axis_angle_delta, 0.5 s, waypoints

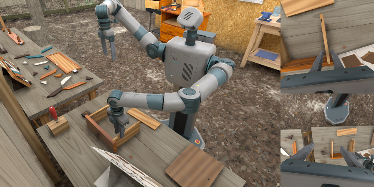R 383 -403 393, 3 9 -100, 36 93 9, 115. L 663 -112 102, 0 0 -100, 20 98 0, 35. Base. Camera 1135 360 911, -64 -45 -62, -57 82 0

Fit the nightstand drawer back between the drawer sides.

right position: 0.0 0.0 0.0
left position: 0.1 0.0 1.8; rotation: 0.51 0.75 0.41 0.1
base: 0.0 0.1 0.0
